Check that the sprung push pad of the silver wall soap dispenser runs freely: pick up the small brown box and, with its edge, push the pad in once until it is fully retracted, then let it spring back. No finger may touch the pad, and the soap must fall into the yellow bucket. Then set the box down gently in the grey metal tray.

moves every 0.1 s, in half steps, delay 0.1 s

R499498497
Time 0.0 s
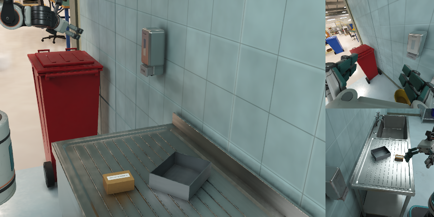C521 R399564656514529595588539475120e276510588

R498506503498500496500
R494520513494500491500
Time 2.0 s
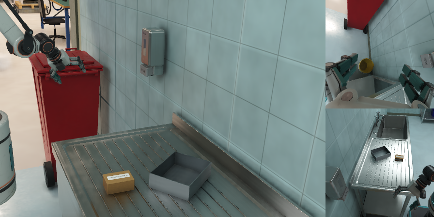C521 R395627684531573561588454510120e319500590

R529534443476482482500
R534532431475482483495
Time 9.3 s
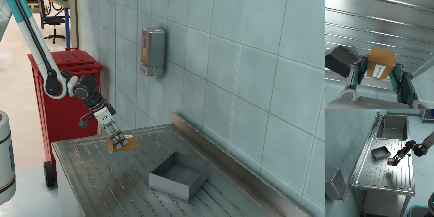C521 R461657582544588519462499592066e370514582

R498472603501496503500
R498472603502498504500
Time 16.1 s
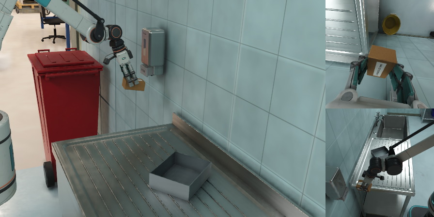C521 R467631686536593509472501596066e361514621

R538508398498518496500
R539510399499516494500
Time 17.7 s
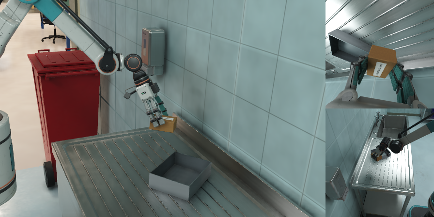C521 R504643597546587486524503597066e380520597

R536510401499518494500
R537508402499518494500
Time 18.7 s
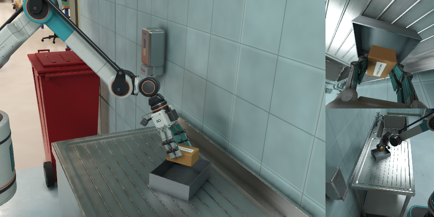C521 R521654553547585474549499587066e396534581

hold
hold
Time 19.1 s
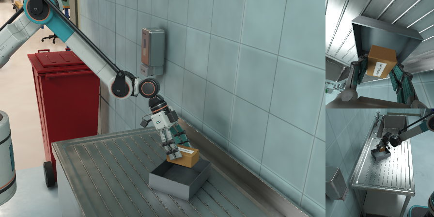C521 R521654552547584474550499587066e396535581

hold
R496494507
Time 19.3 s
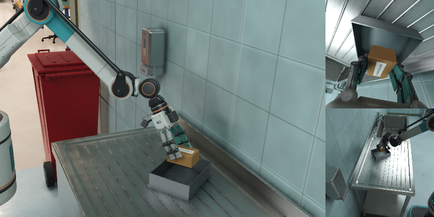C521 R521654552547584474550499587066e396535581

hold
hold
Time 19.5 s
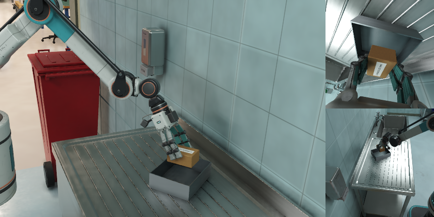C521 R521654553547584474550499587066e396535581

hold
R496510502503500507500
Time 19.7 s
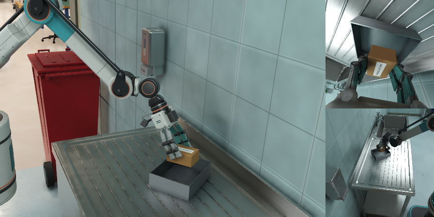C521 R521654553547584474550499587066e396535581

R496526507505500511500
R497542505503500507500
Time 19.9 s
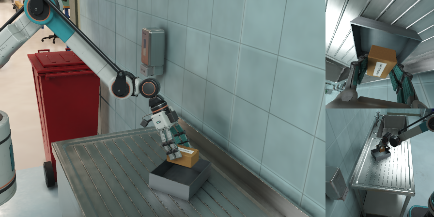C521 R521655553545586475550500587066e397536581

R496552502501500503500
R496554502
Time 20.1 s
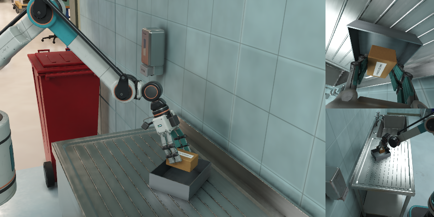C521 R521660554542587476550500587066e399539581

R496550502
R496538502
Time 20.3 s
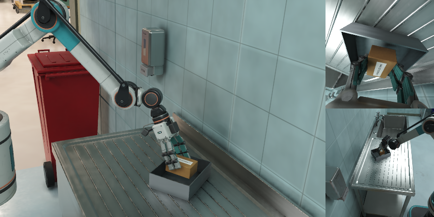C521 R521667554542587476550500587066e402542581

R497524501
R497512501
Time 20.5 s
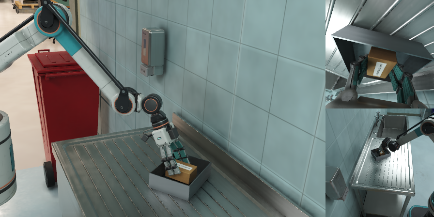C521 R521672554542587476550500587066e404545580

R497506501
hold
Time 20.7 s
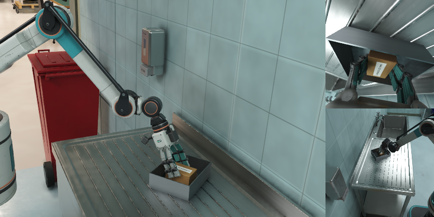C521 R521674554542588476550500587066e405547580

hold
R497496501
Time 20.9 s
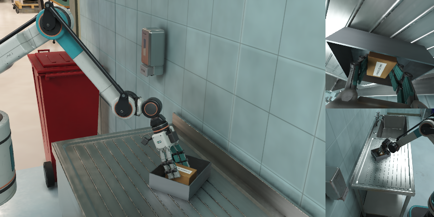C521 R521675554542587476550500587066e405547580

hold
hold
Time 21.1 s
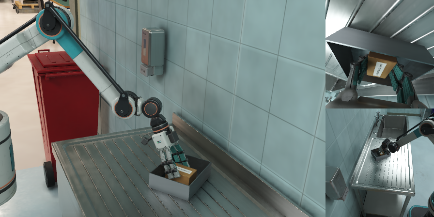C521 R521675554542587476550500587066e406547580

hold
hold
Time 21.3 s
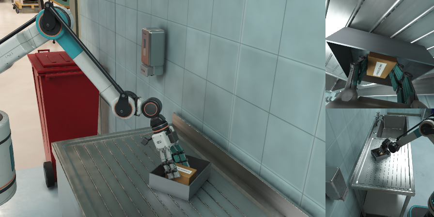C521 R521675554542587476550500587066e406547580

R496496499
hold
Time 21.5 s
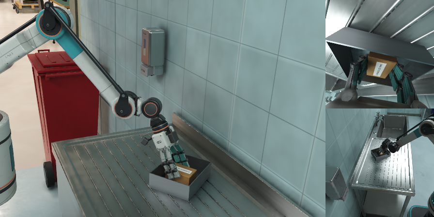C521 R521675554542587476550500587066e406547580

hold
hold
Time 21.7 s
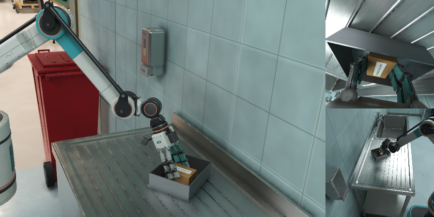C521 R520675554542587476549500587066e405547580

R497496501500500500520
hold
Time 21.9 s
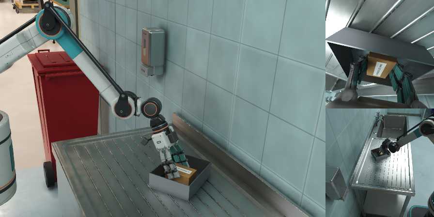C521 R520675554542587476549500587066e405547580

hold
hold
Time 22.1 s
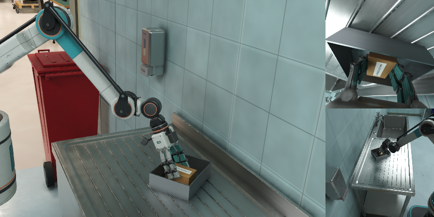C521 R520675554542587476549500587067e405547580

hold
hold
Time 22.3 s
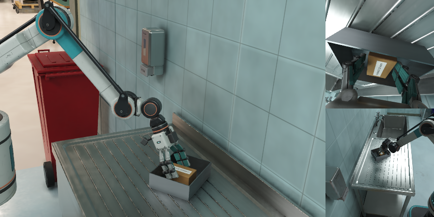C521 R520675554542587476549500587087e405547580

R498488503
R496470502
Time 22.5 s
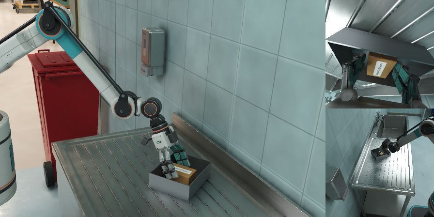C521 R520675554542587476549500587086e405547580

R493444503
R491418503
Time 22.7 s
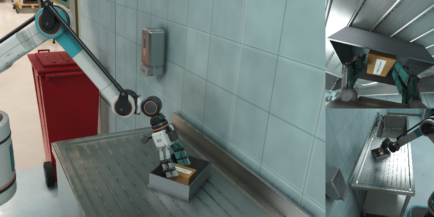C521 R520672554542588476549500587086e404545580

R486406507
R481404511
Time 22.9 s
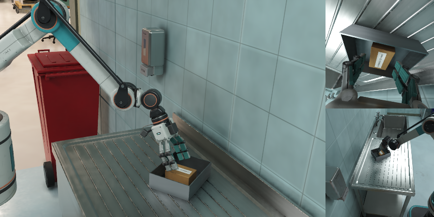C521 R520664554542588476550500587086e400540581

R479412513
R479424513
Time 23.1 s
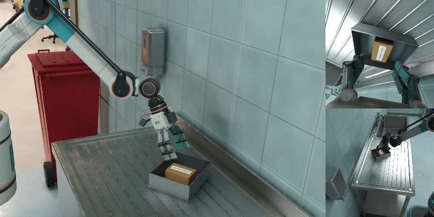C521 R518654555542588476550500587086e395533582

R482440512
R484458509
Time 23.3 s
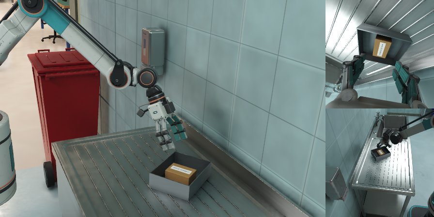C521 R515645556542588476549500587086e390528583

R489474505
hold
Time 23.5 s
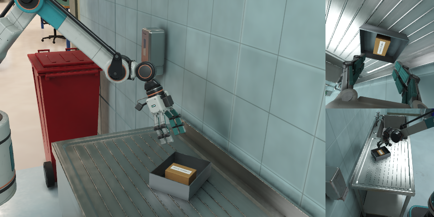C521 R514641557542588476549500587086e387526583

hold
hold
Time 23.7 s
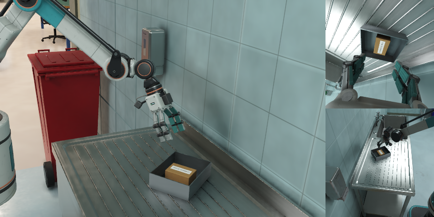C521 R514639558542588476549500587086e386525584

hold
hold
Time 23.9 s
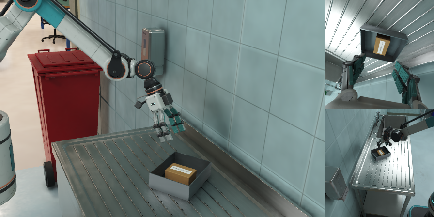C521 R514640558542588476549500587086e386525584

hold
hold
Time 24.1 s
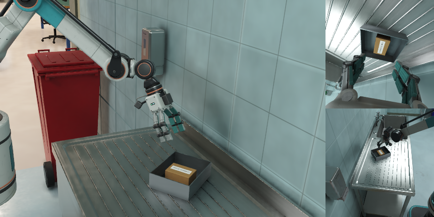C521 R514640558542587476549500587086e386525584

hold
hold
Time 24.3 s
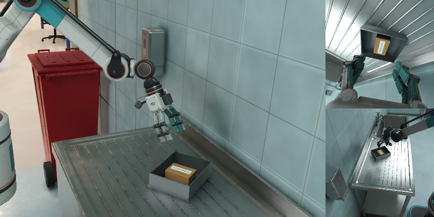C521 R514640558542587476549500587086e386525584

hold
hold
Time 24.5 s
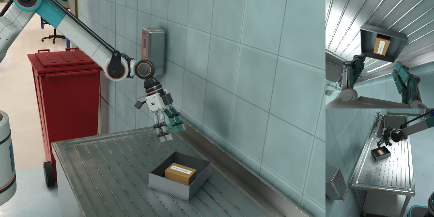C521 R514640558542587476549500587086e386525584

hold
hold
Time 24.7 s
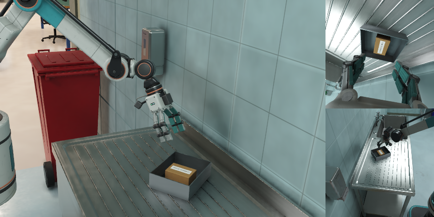C521 R514640558542587476549500587086e386525584

hold
hold
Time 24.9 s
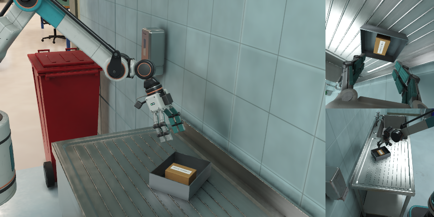C521 R514640558542587476549500587086e386525584

done
